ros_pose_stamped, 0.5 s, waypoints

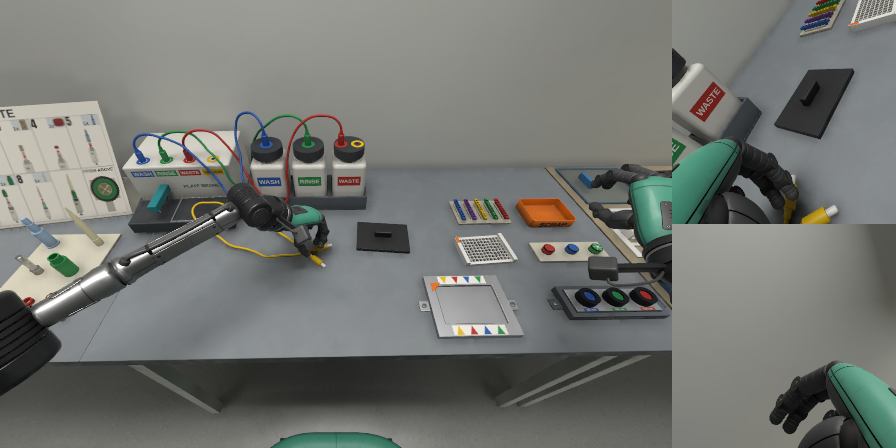R 467 -449 256, 80 -17 -57, 56 -12 82, 22, tips 15 28 124, 24 65 125, 7 65 125, -10 40 66, -21 39 60. L 512 55 59, -4 -6 -100, -77 64 -1, 23, tips 15 -28 124, 24 -65 125, 7 -66 125, -10 -41 66, -22 -40 59. Base. Head 0 43. Camera 109 0 566, 68 0 -73, 0 -100 0
right_pose: {position: {x: 0.4670, y: -0.4492, z: 0.2556}, orientation: {x: 0.690, y: 0.556, z: 0.292, w: 0.362}}
right_gripper: {position: 0.0222}
right_thumb: {thumb_x: 0.0152, thumb_y: 0.0280, thumb_z: 0.1243}
right_index: {index_x: 0.0238, index_y: 0.0650, index_z: 0.1250}
right_middle: {middle_x: 0.0065, middle_y: 0.0654, middle_z: 0.1251}
right_ring: {ring_x: -0.0099, ring_y: 0.0400, ring_z: 0.0663}
right_little: {little_x: -0.0214, little_y: 0.0388, little_z: 0.0598}
left_pose: {position: {x: 0.5120, y: 0.0549, z: 0.0587}, orientation: {x: 0.424, y: -0.905, z: 0.020, w: 0.031}}
left_gripper: {position: 0.0227}
left_thumb: {thumb_x: 0.0153, thumb_y: -0.0278, thumb_z: 0.1244}
left_index: {index_x: 0.0239, index_y: -0.0651, index_z: 0.1253}
left_middle: {middle_x: 0.0065, middle_y: -0.0658, middle_z: 0.1251}
left_ring: {ring_x: -0.0100, ring_y: -0.0405, ring_z: 0.0658}
left_little: {little_x: -0.0215, little_y: -0.0395, little_z: 0.0593}
base: {forward: 0.0000, left: 0.0000, turn_left: 0.000}
head: {pan: 0.001, tilt: 0.756}

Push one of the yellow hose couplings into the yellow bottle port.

right_pose: {position: {x: 0.4670, y: -0.4491, z: 0.2556}, orientation: {x: 0.690, y: 0.556, z: 0.292, w: 0.362}}
right_thumb: {thumb_x: 0.0148, thumb_y: 0.0277, thumb_z: 0.1238}
right_index: {index_x: 0.0238, index_y: 0.0649, index_z: 0.1250}
right_middle: {middle_x: 0.0064, middle_y: 0.0660, middle_z: 0.1250}
right_ring: {ring_x: -0.0100, ring_y: 0.0399, ring_z: 0.0663}
right_little: {little_x: -0.0211, little_y: 0.0388, little_z: 0.0598}
left_pose: {position: {x: 0.5048, y: 0.0579, z: 0.0181}, orientation: {x: 0.420, y: -0.907, z: 0.018, w: 0.035}}
left_gripper: {position: 0.0230}
left_thumb: {thumb_x: 0.0152, thumb_y: -0.0279, thumb_z: 0.1244}
left_index: {index_x: 0.0240, index_y: -0.0652, index_z: 0.1258}
left_middle: {middle_x: 0.0065, middle_y: -0.0657, middle_z: 0.1252}
left_ring: {ring_x: -0.0100, ring_y: -0.0406, ring_z: 0.0660}
left_little: {little_x: -0.0213, little_y: -0.0395, little_z: 0.0585}
base: {forward: 0.0000, left: 0.0001, turn_left: 0.000}
